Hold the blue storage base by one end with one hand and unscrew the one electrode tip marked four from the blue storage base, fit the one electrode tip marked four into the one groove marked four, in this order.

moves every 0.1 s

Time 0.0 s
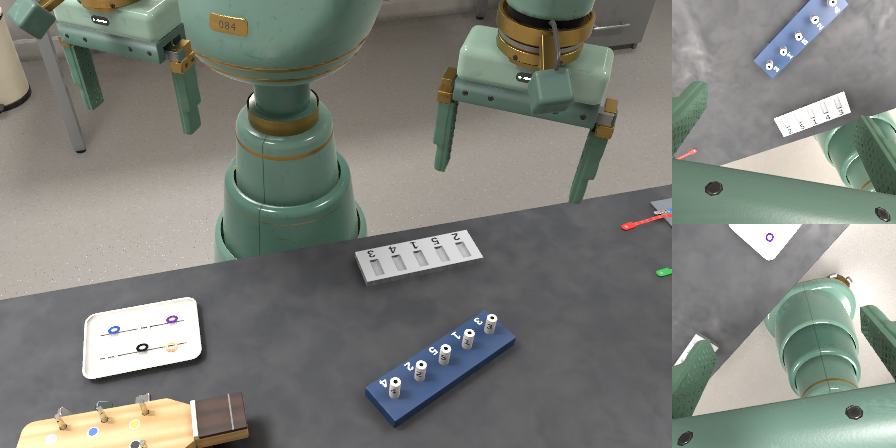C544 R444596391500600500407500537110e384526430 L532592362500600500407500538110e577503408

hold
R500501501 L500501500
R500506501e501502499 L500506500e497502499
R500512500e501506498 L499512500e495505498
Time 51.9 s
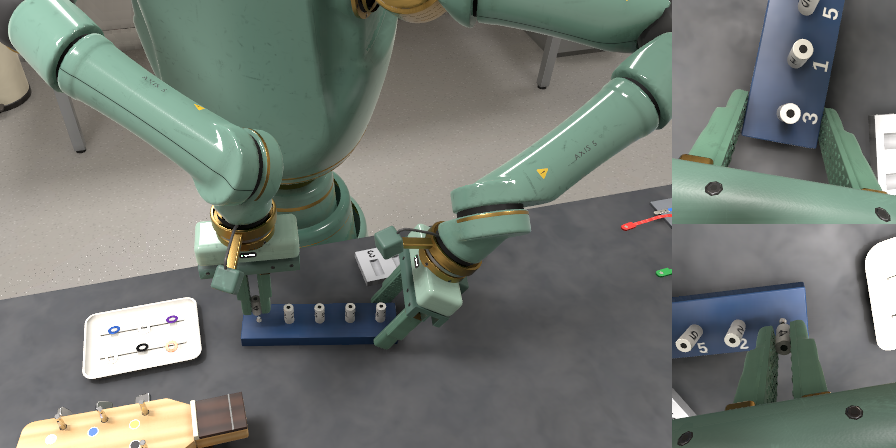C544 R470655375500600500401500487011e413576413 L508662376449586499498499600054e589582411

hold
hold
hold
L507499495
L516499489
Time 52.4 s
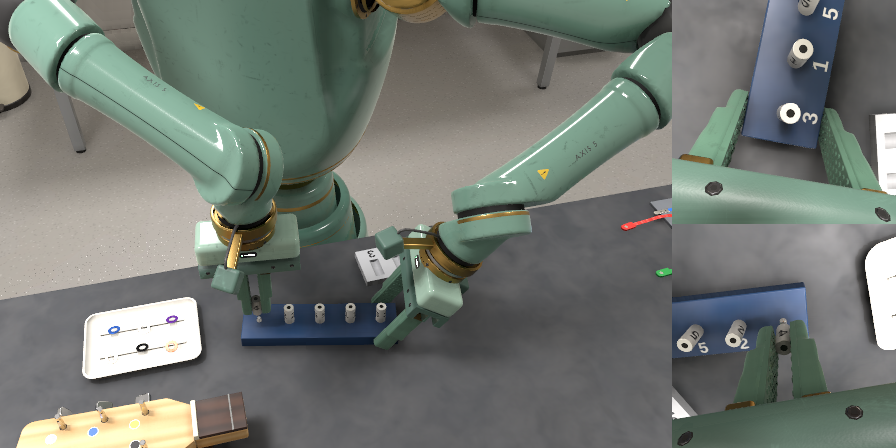C544 R470655375500600500401500488011e413576413 L508662375449586500499499600054e589582411

L526499483
L532499479
R500500501 L533499477
L533500477
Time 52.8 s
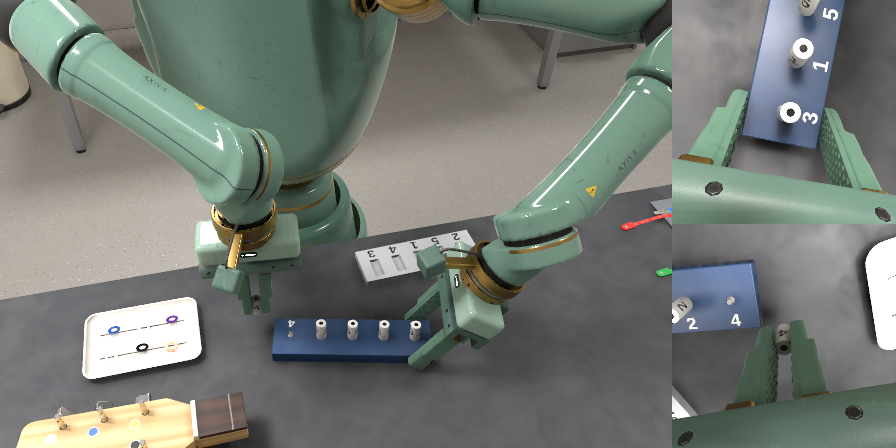C544 R470655375500600500401500488011e413576413 L519662367448586501501499600054e590579413

R499501501 L533500478
R500503501 L534500479500496499500
R499505502 L536500480500494499500
R498506502 L536500483500491499500
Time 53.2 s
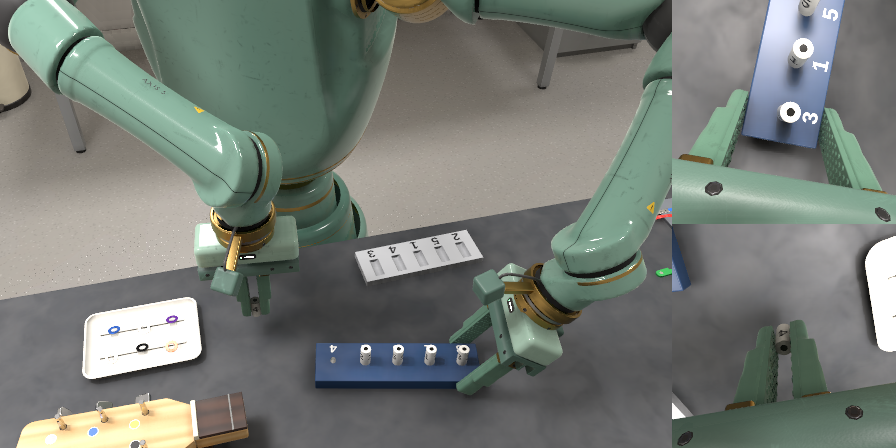C544 R470656375500600500401500488011e412576413 L533662359448585499498500600054e590578414

R498507502 L534500489500488498500
R498507503 L529500495501486498500
R498507503 L520500504500484498500
R499507502 L510499513499483499500e504481515
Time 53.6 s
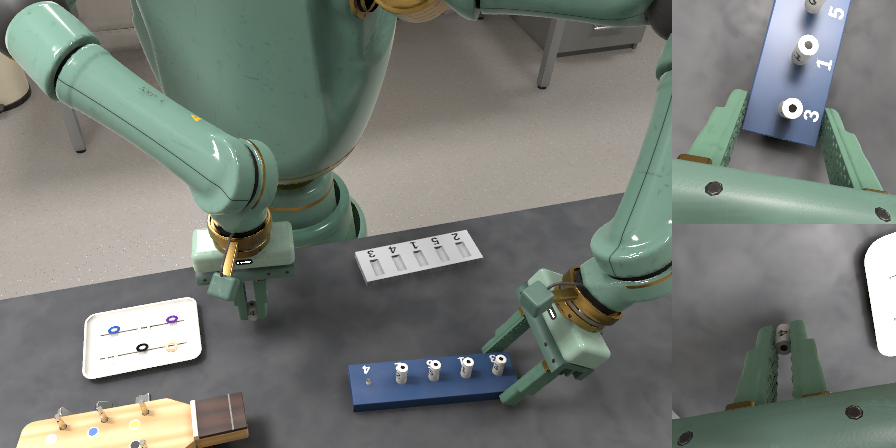C544 R469660376500600500401500488011e411578413 L542662357449586491481499598055e591573417

R499506501499500501500 L502499519500483499500e504479517
R499506501 L497499521500484499500
R500506501 L496499521500485499500
R500506501 L495499519500487500500
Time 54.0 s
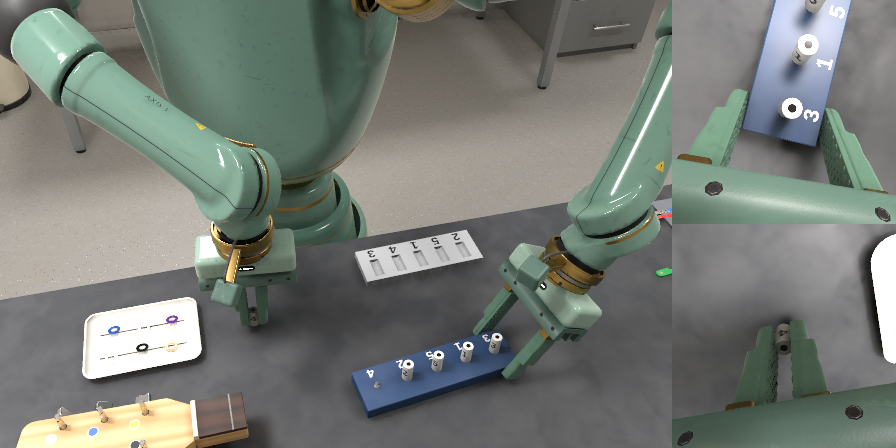C544 R469663377500600500401499488011e412580413 L542662365454586479459500591055e592565422

R500504500 L496499515500490500500
R500502500 L497499510500493500500
L498499506500496500500
hold
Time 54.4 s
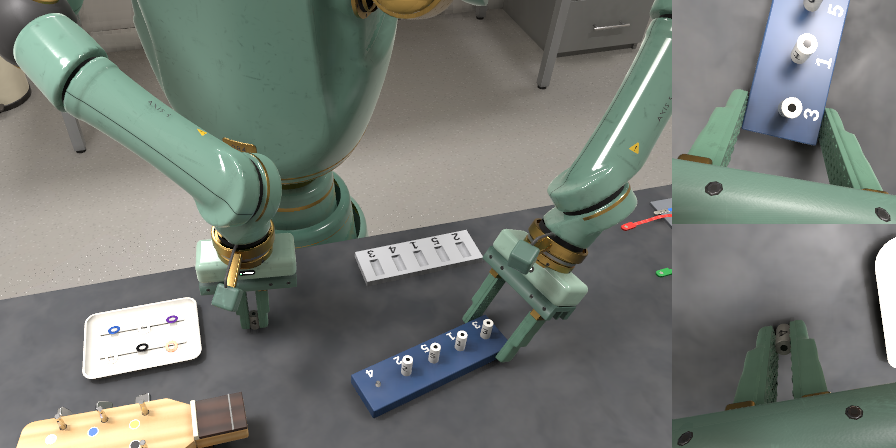C544 R469664377499600500401499488011e412581413 L540662370456586475450499586055e591561423

L499499501500499500500
hold
hold
R499500501500500500519 L500499500500499500513
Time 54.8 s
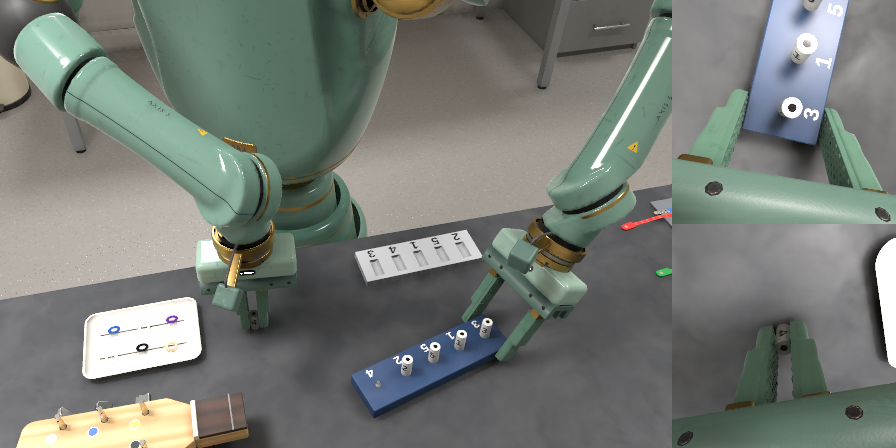C544 R469664377499600499401499488011e412581413 L540662370456586475449499586054e591560422

hold
hold
R500499500
R500497500 L500498501
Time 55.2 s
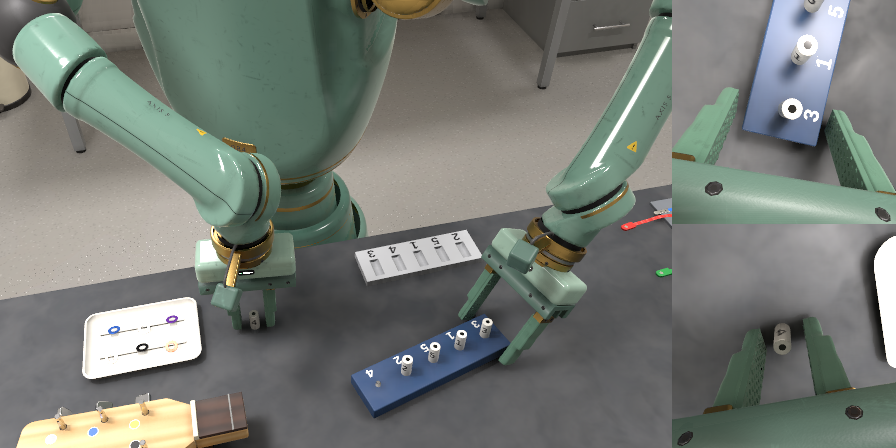C544 R468664377499600500401499488030e412581413 L540662370456586475449499586067e591560422

R500488500 L500487501
R498478501 L499474501499502501500
R489472506e482482500 L493466502499504502500
R480470510 L482464503499506503500
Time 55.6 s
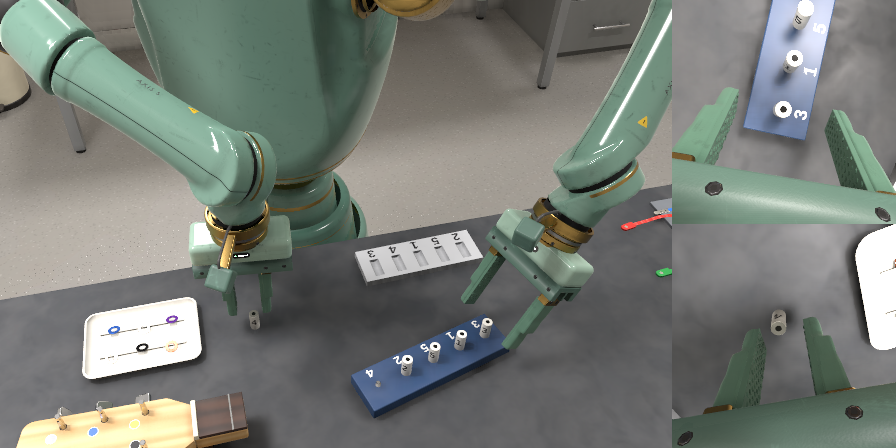C544 R467656378499600499401499487030e408575413 L539652370454585475451499587067e591555428

R471474513 L467474503499508503500
R466479515 L456486503499509504500
R464482516 L451494503499510505500
R463483517 L449496503498511505500
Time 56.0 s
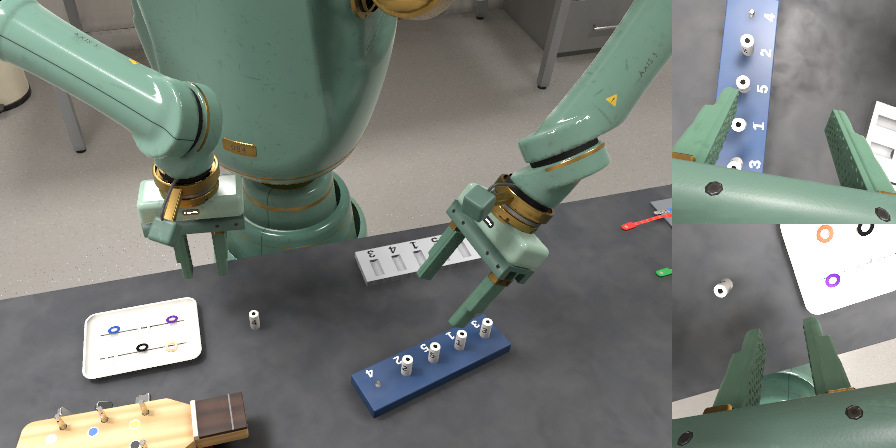C544 R453646383500600499401500487030e392566415 L521645372447583481463498593067e590556424

R463483517 L449497504498510505500
R464483517501500500500 L450500504499509505500
R466485516 L450504504499510505500
R470487514 L451507504498510505500
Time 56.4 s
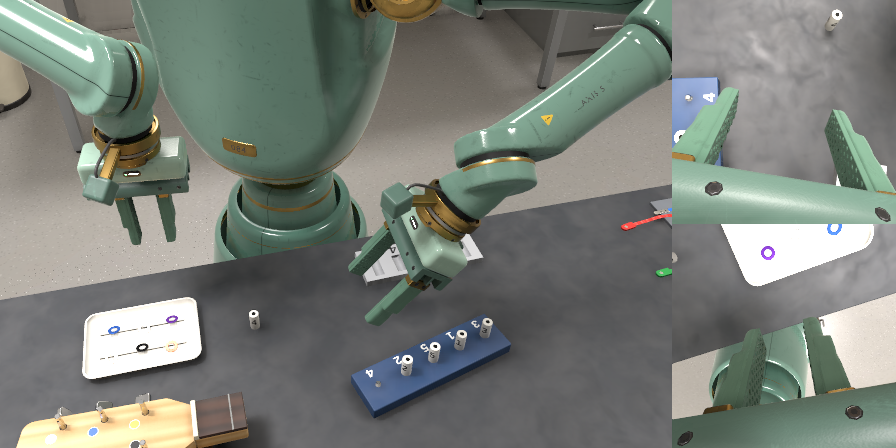C544 R437639390500600499401500487030e376559422 L499645373439578489479498598067e589572413

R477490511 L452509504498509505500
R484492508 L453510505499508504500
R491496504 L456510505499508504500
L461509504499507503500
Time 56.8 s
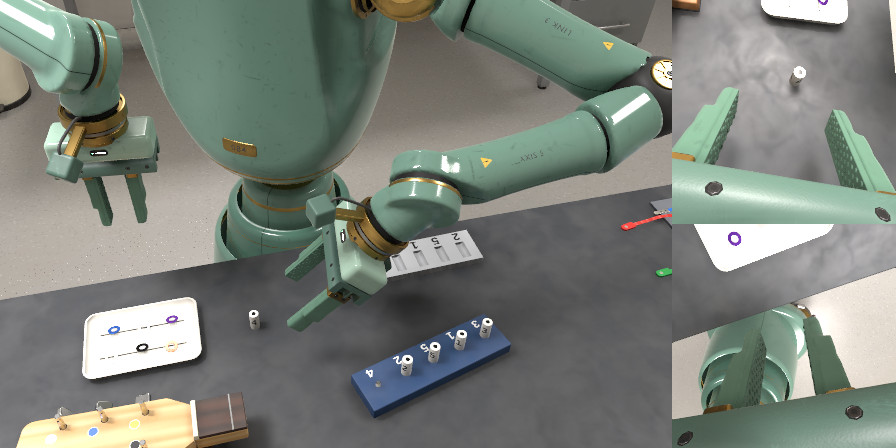C544 R430635394500600499401500487030e369556426 L479650375433574496493499600067e582602405

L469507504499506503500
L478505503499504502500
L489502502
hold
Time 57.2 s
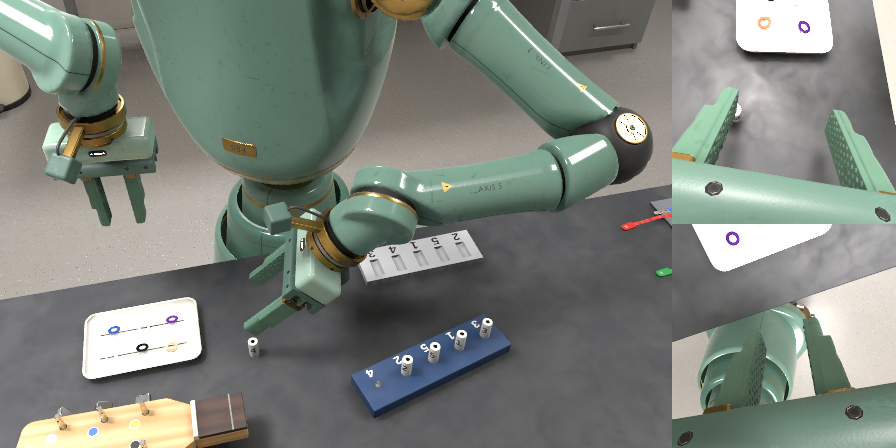C544 R429635394500600500401500487030e369556426 L469652376431572499499500600067e575613402

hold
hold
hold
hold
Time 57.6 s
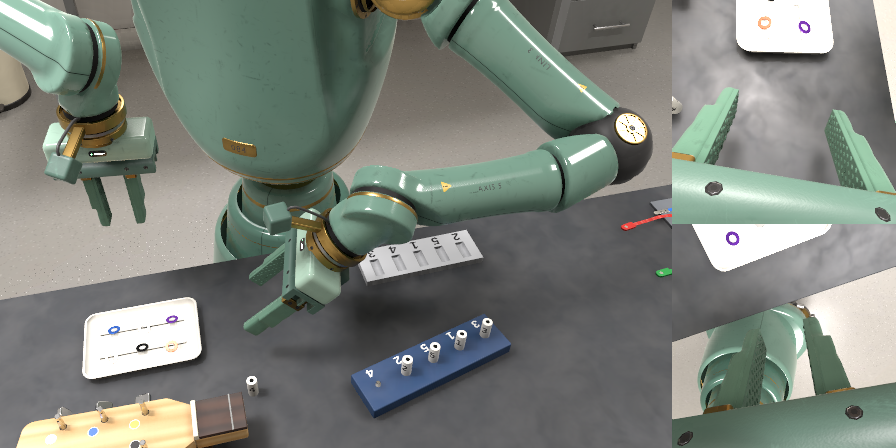C544 R429635394500600500401500488030e369556426 L469652376431572499499500600067e575613402

R500499501
L500499498500498500460
L500499492500494500460
L500500486500489500478
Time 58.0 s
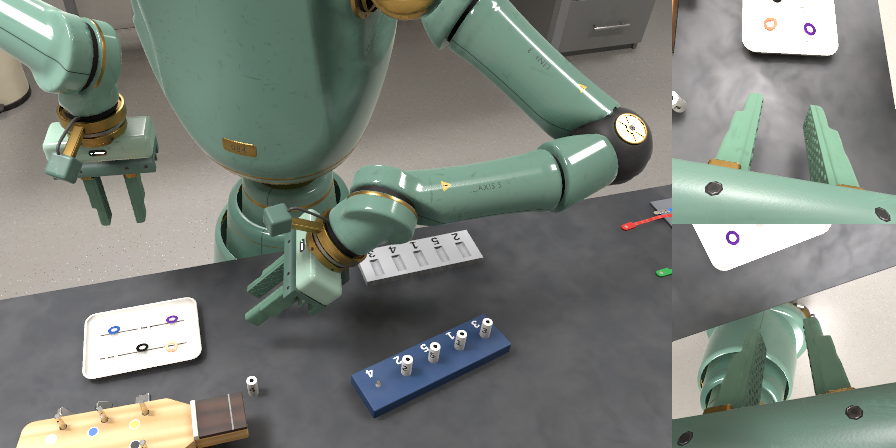C544 R429635394500600500401500487030e369556426 L469652374431572496495500600027e575613402

L501500482500485500500
L502499480500483500500
L502499479500482500500
L501500478499482500500
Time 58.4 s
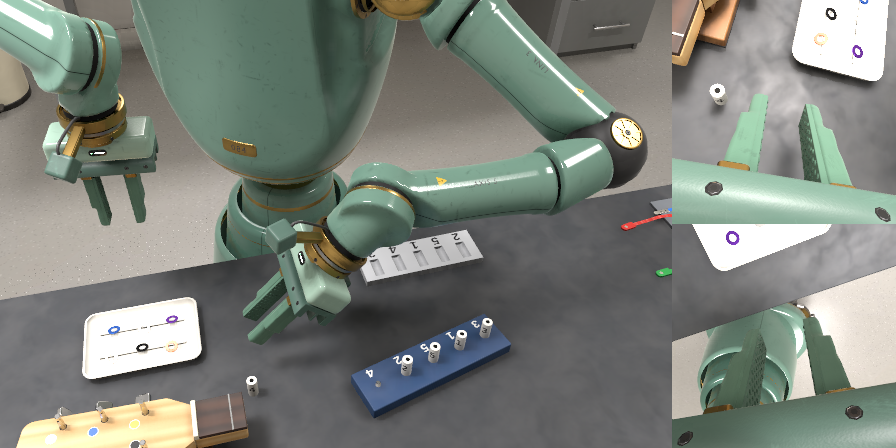C544 R429635394500600500401500487030e369556426 L469652366434572480471500596026e573615402

L501500479499482500500
L502500480500482500500
L502499482500484500500
L502499485500487500500
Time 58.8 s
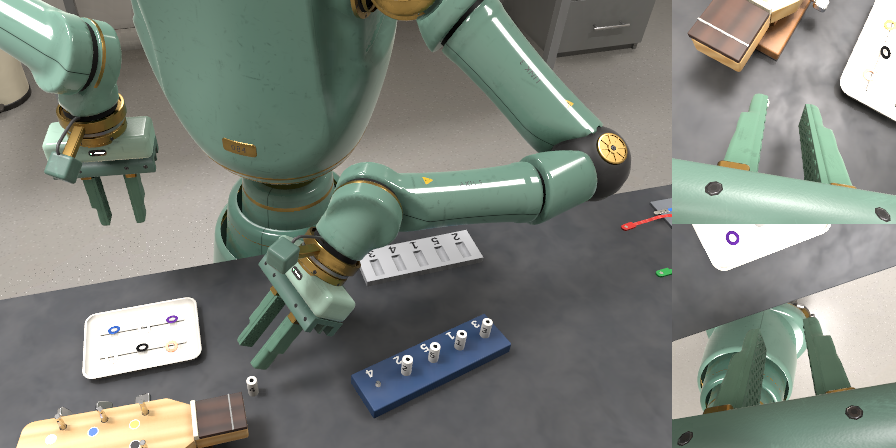C544 R429635394500600500401500487030e369556426 L470652357441572463447500585026e570619402

L502500489500490500500
L501500494500494500500
hold
hold
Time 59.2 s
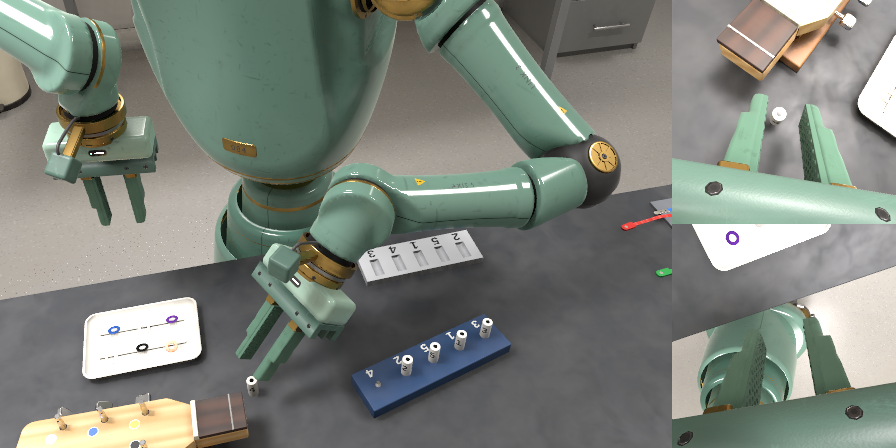C544 R429635394500600500401500487030e369556426 L470652353445572458439499579026e568621401

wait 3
L500499501
hold
hold
L500504501
L499508500499500499500
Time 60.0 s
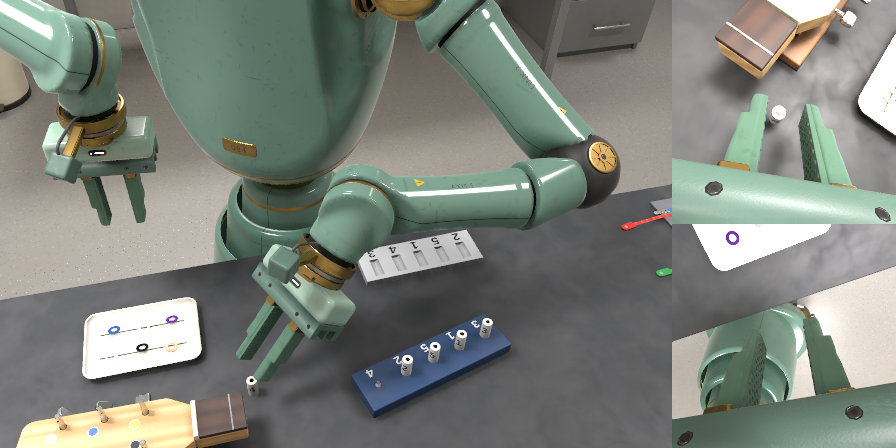C544 R429635394500600500401500487030e369556426 L470653353445572458439500579026e568622402

L499512499
L500514499
L501513500500499500500
L501511501
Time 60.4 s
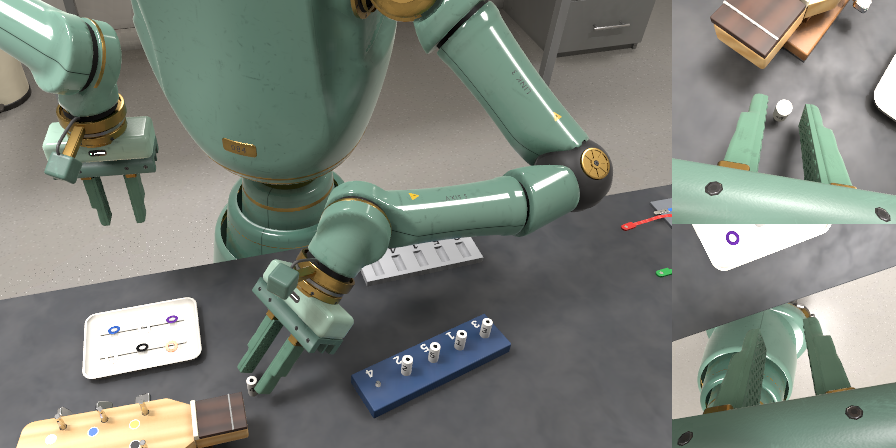C544 R429635394500600500401500487030e369556426 L470659353446572457438500579026e567624403

L500508501
L500505500
L500503500
hold
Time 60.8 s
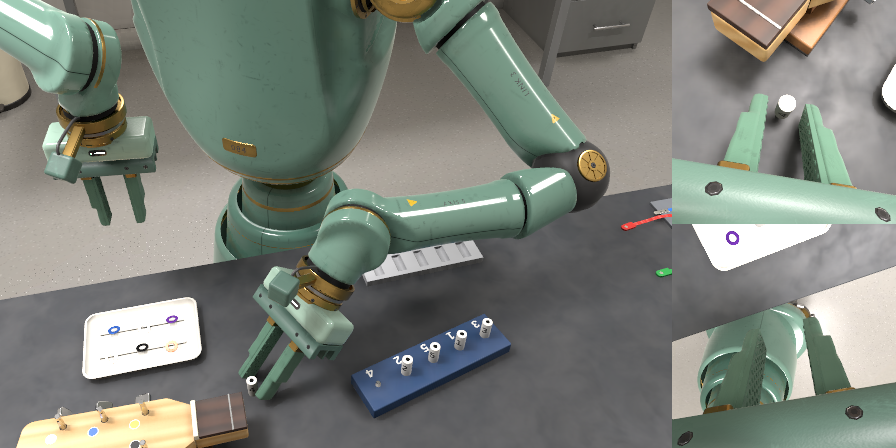C544 R429635394500600500401500487030e369556426 L470661353445572457438500579026e567625404

hold
hold
L500499501500500500474
hold
hold
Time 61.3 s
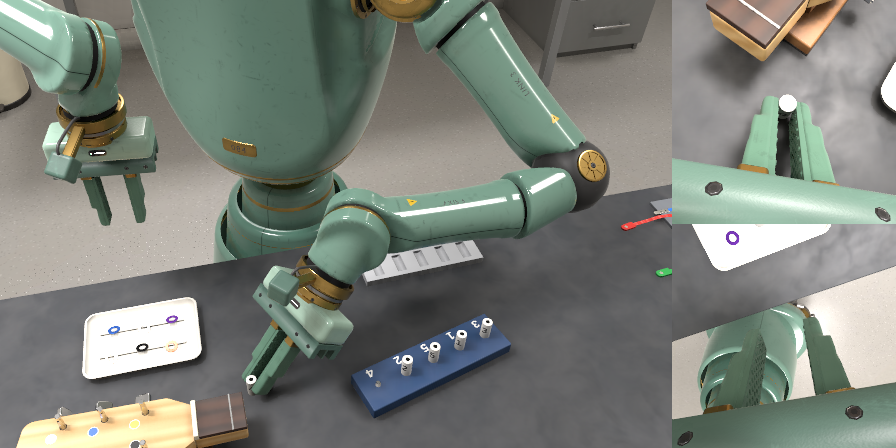C544 R429635394500600500401500487030e369556426 L470661353445572457438500579011e567626404

hold
L500498500
L500494500
L500490500
L500487500
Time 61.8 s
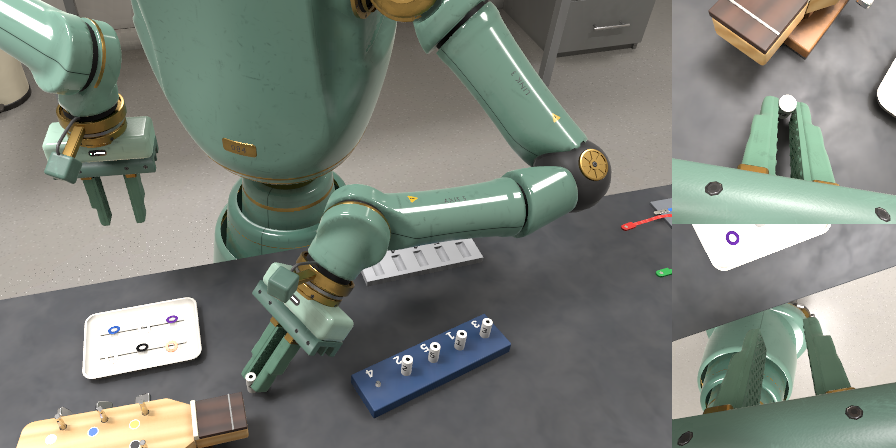C544 R429635394500600500401500487030e369556426 L470659353446572457438500579011e567625403

L500488500
hold
hold
hold
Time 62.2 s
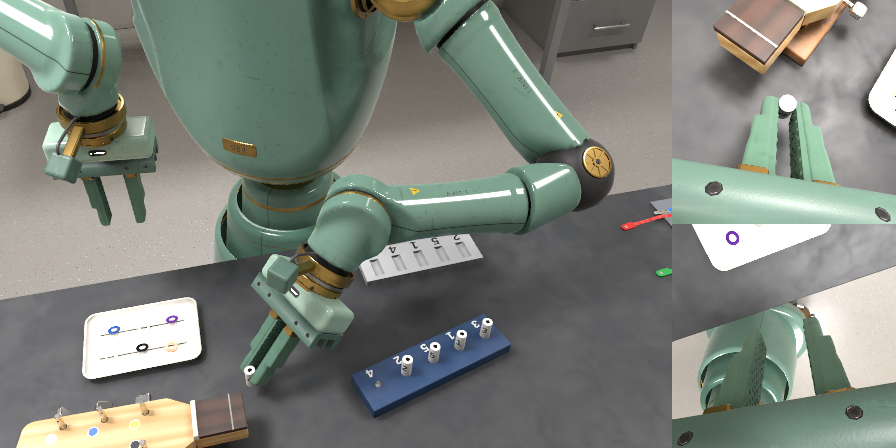C544 R429635394500600500401500487030e369556426 L470656353446572457438500579011e567624402

L504499505504498499500
L509499510508495497500
L513499513511493496500
L514499516514491496500
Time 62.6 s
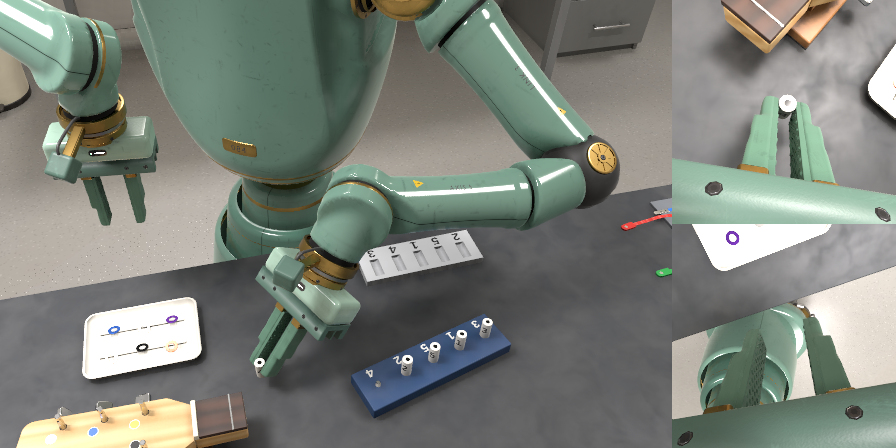C544 R429635394500600500401500487030e369556426 L474656356451578461433495574011e568621402

L515498517515490495500
L516499517515490495500
L516499518515491495500
L516498518515491495500
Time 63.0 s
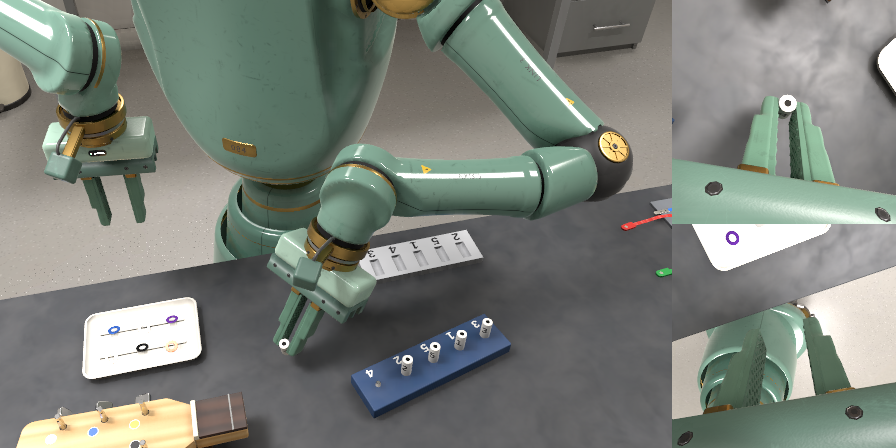C544 R429635394500600500401500487030e369556426 L481656364462588473422485561011e570617400

L516498519515490495500
L516498519515490494500
L516498518515491495500
L516499518516491495500
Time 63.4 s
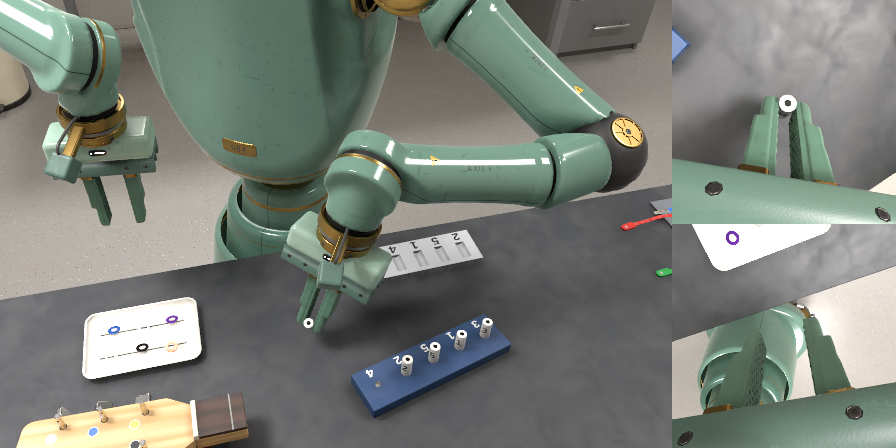C544 R429635394500600500401500487030e369556426 L488655372471595489413479544011e572611398

L516499519516490495500
L516499518515490495500
L516498518515491495500
L517498519515491495500
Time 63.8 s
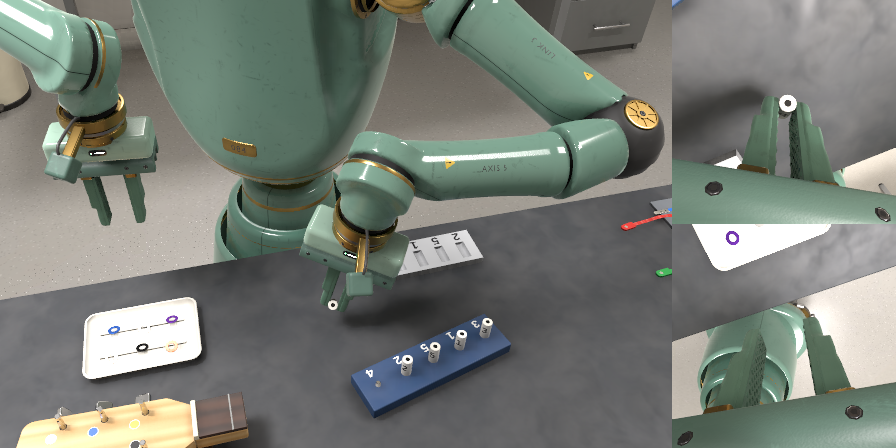C544 R429635394500600500401500487030e369556426 L495655380479597507406478526011e575606398

L517499518515490495500
L516499518516490495500
L516499518516490495500
L516499518515491495500
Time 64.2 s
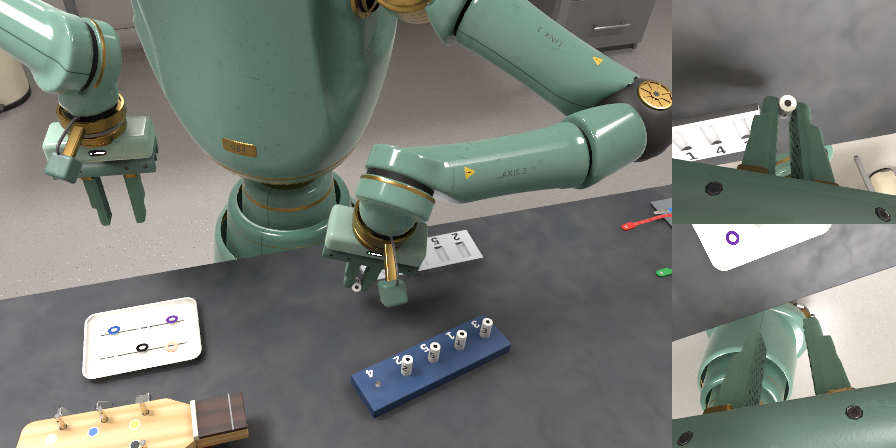C544 R429635394500600500401500487030e369556426 L502654387483595527402481506011e578601399

L517499518515491495500
L517498518515490495500
L516498518515490495500
L515498518514491495500
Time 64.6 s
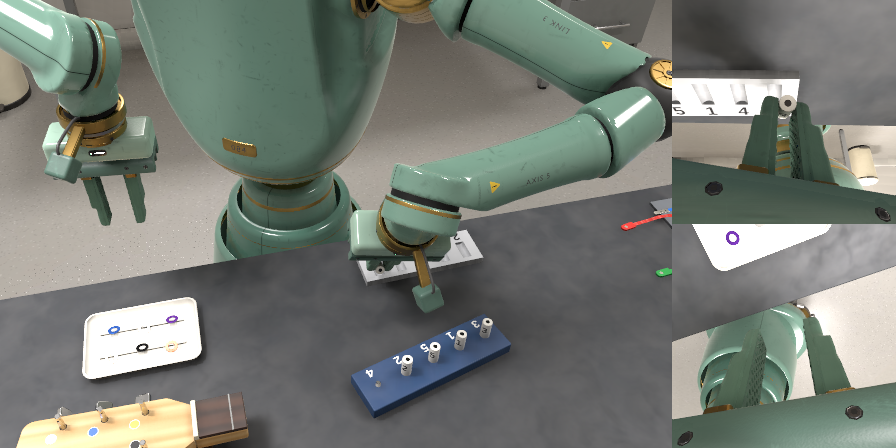C544 R429635394500600500401500487030e369556426 L509654395485588545401489488011e582597402

L514498516513492496500
L512498514512493496500
L510499511510494497500
L507499508507495498500
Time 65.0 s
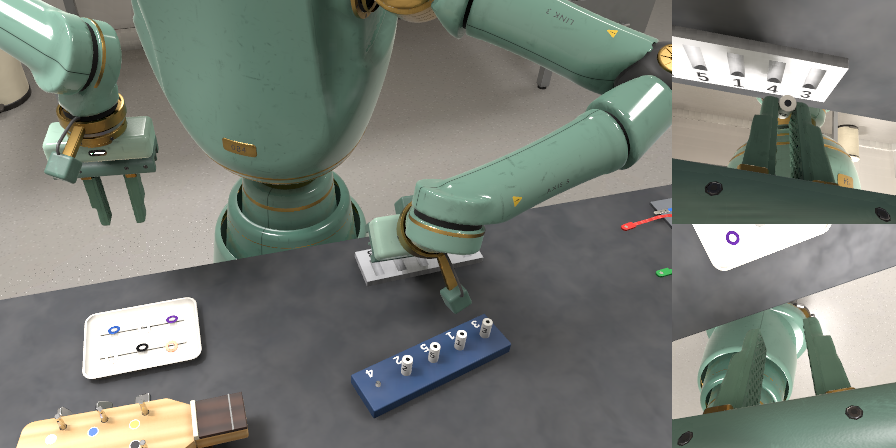C544 R429635394500600500401500487030e369556426 L515653401484579559403498475011e584593405

L504499505
L501499502501500499500
hold
L500500500500500500500
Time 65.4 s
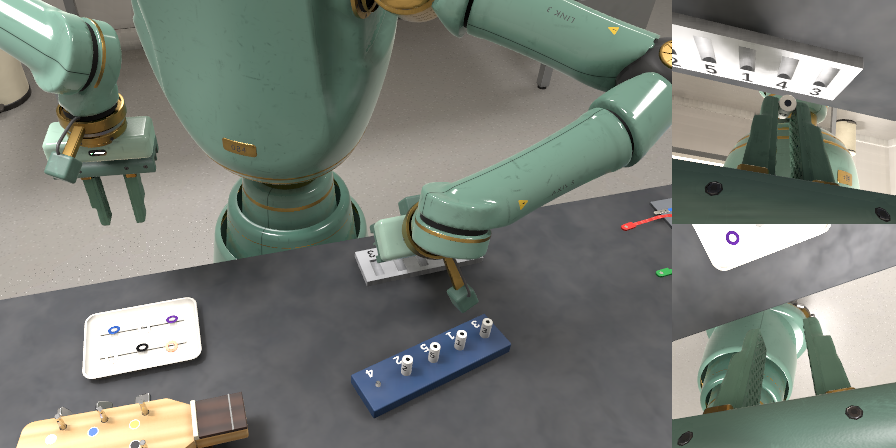C544 R429635394500600500401500488030e369556426 L516653402484578561404501474011e584593405

L500500500
L500500500
L500503501
L501506502
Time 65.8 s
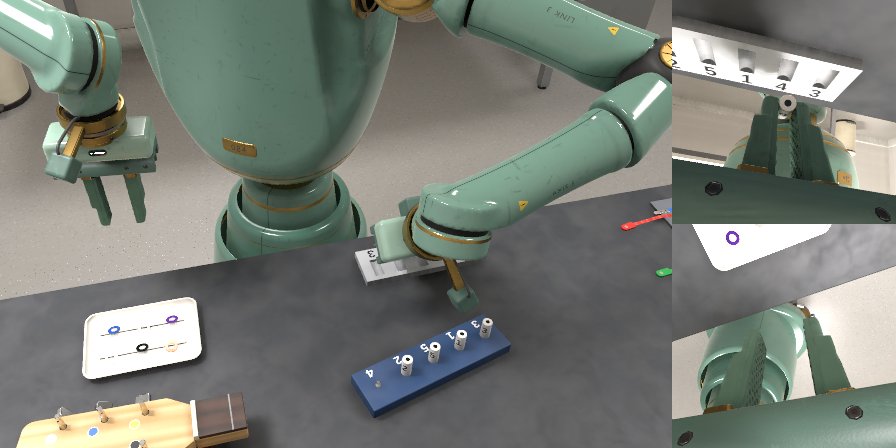C544 R429635394500600500401500487030e369556426 L516654402484578561404500473011e584593405

L502509502
L502511502499499500500
L501510501
L501508501
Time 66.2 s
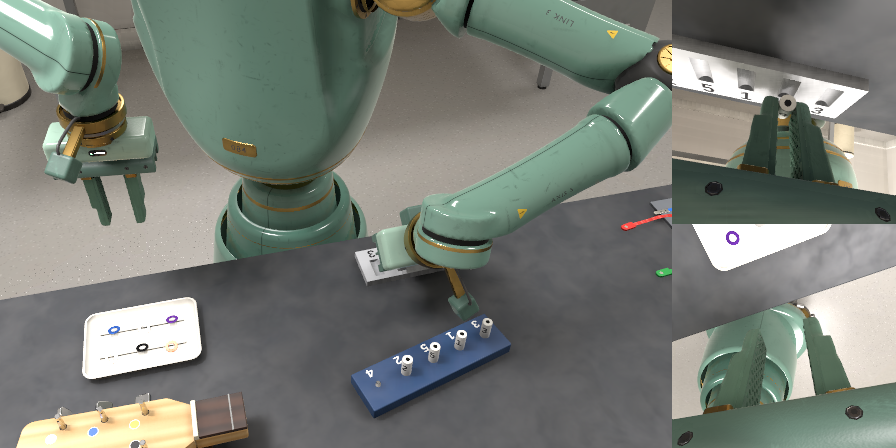C544 R429635394500600500401500487030e369556426 L516658403483578560404500473011e584594405

L500506501
L500504500
hold
hold
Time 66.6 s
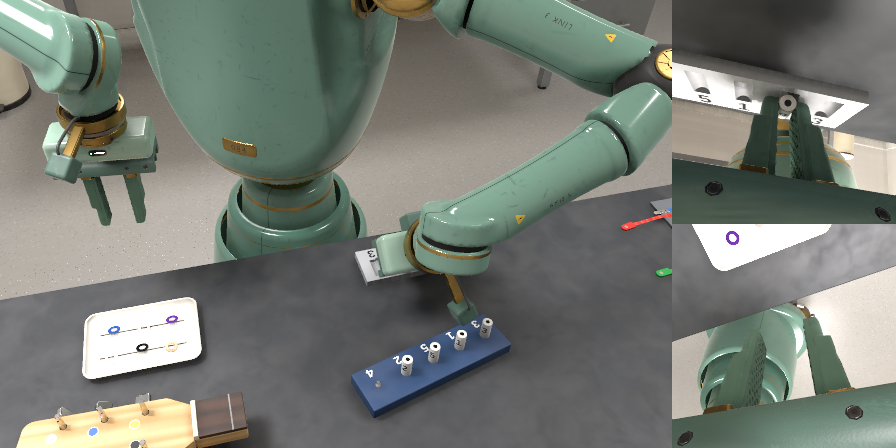C544 R429635394500600500401500487030e369556426 L516660403483578560404500473011e584595405

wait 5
L501500500500500500515
hold
hold
hold
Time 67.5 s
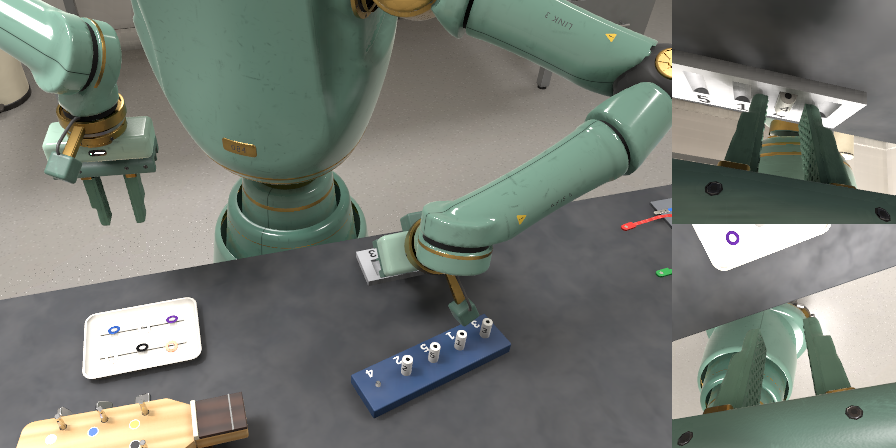C544 R429635394500600500401500487030e369556426 L517660403483578560404500473026e584595405

L500496500499500500500
L500488499496500499500
L500480498492500498500
L500474498490500497500
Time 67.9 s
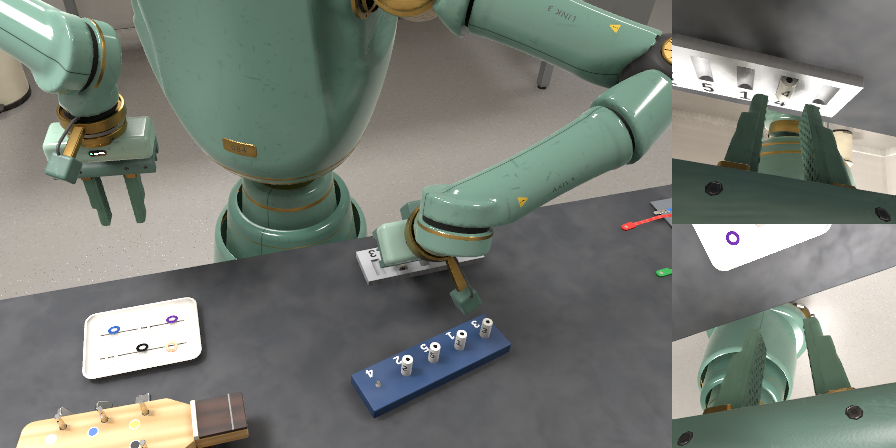C544 R429635394500600500401500487030e369556426 L517655402484582555404500472026e585591406

L501472498489500497500
L501474498490500498500
L501479498492500498500
L500484499494500498500
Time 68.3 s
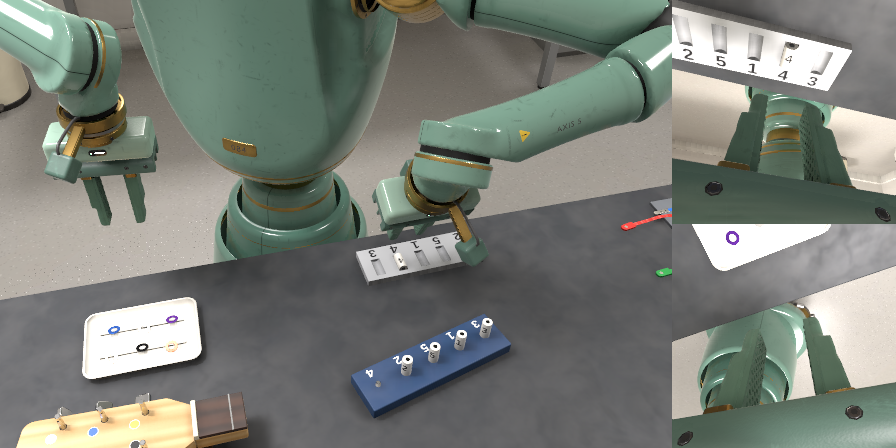C544 R429635394500600500401500487030e369556426 L517645401488590542404499472026e588583409

L500489500496500499500
hold
L500499500
hold
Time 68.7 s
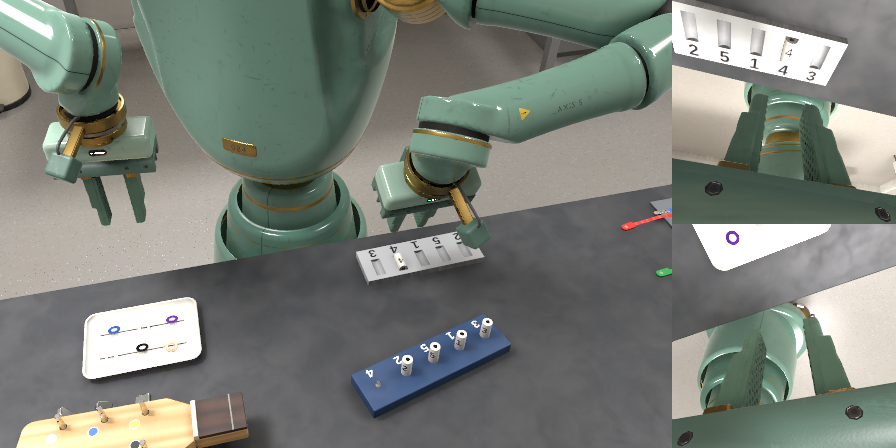C544 R429635394500600500401500487030e369556426 L517642401488592538404499472026e588581410

hold
hold
hold
hold
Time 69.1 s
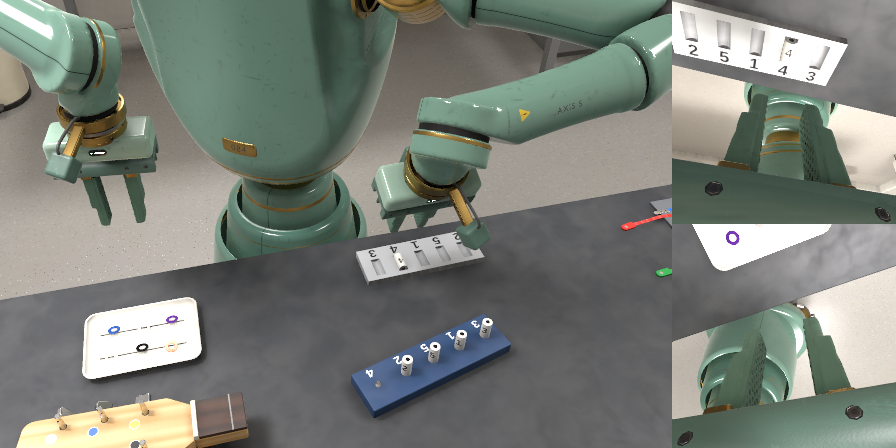C544 R429635394500600500401500487030e369556426 L517642401488592539404499472026e588581410

hold
hold
hold
hold
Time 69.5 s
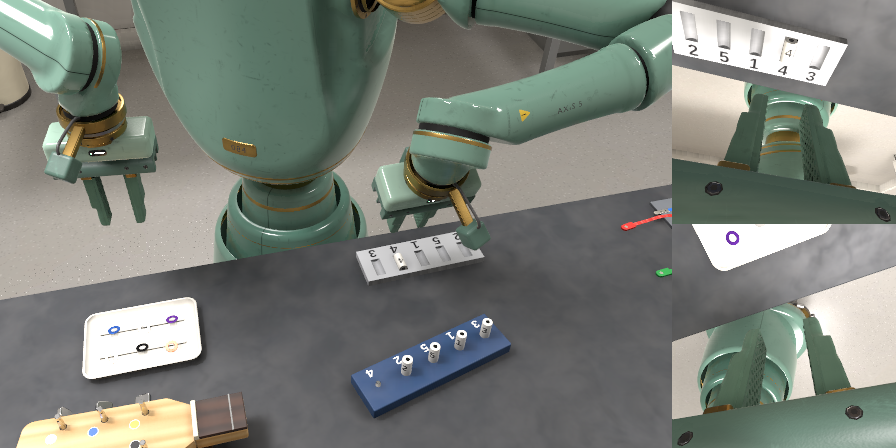C544 R429635394500600500401500487030e369556426 L517642401488591539404499472026e588581410

done
